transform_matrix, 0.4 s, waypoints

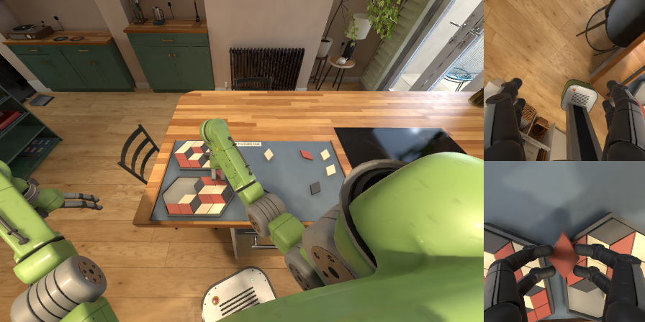R 527 -128 62, 0 0 -100, -88 47 0, 28, tips 18 -22 130, 18 21 130, -18 20 131, -18 -21 131. L 507 382 153, 0 0 -100, 29 -96 0, 126, tips 18 74 147, 18 -74 147, -18 -74 147, -18 74 147. Base. Head -25 53. Camera 101 -30 714, 55 -25 -80, -42 -91 0
right matrix: -0.472 -0.882 0.000 0.527 -0.882 0.472 -0.005 -0.128 0.004 -0.003 -1.000 0.062; gripper: 0.028; thumb: 0.018 -0.022 0.130; index: 0.018 0.021 0.130; middle: -0.018 0.020 0.131; ring: -0.018 -0.021 0.131
left matrix: 0.956 0.293 0.000 0.507 0.293 -0.956 0.001 0.382 0.000 -0.001 -1.000 0.153; gripper: 0.126; thumb: 0.018 0.074 0.147; index: 0.018 -0.074 0.147; middle: -0.018 -0.074 0.147; ring: -0.018 0.074 0.147
base: 0.000 0.000 0.000
head: -0.431 0.918

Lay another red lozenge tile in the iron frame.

right matrix: -0.702 -0.713 0.002 0.528 -0.713 0.702 0.003 -0.029 -0.003 0.001 -1.000 0.058; gripper: 0.012; thumb: 0.018 -0.019 0.128; index: 0.018 0.012 0.127; middle: -0.018 0.012 0.126; ring: -0.018 -0.011 0.126
left matrix: 0.956 0.293 -0.001 0.508 0.293 -0.956 0.005 0.381 0.001 -0.005 -1.000 0.153
